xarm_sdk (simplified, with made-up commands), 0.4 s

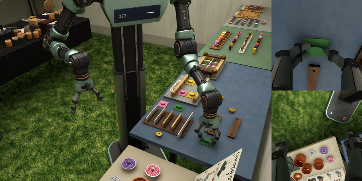R 269 -310 192, 0 0 -100, -38 92 0, 126, tips 0 -75 146, 12 74 147, -12 74 147. L 512 215 20, 3 3 -100, -70 -72 -4, 30, tips 0 25 145, 12 -21 146, -12 -23 146. Base. Camera 1248 -338 881, -81 22 -55, 29 96 -4
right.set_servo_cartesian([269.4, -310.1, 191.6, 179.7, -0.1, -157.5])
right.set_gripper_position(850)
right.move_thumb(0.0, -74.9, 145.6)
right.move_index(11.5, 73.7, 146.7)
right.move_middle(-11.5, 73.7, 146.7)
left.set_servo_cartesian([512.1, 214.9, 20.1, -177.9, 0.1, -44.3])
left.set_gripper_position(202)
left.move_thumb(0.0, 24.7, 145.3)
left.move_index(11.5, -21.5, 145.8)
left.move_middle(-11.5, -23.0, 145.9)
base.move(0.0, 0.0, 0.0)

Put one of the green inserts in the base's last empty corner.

right.set_servo_cartesian([269.8, -309.8, 191.7, 179.8, 0.0, -157.5])
right.move_middle(-11.5, 73.6, 146.8)
left.set_servo_cartesian([512.0, 214.8, 67.2, -177.8, 0.0, -44.3])
left.set_gripper_position(100)
left.move_thumb(0.0, -4.3, 132.4)
left.move_index(11.5, -0.3, 138.0)
left.move_middle(-11.5, 0.0, 137.9)
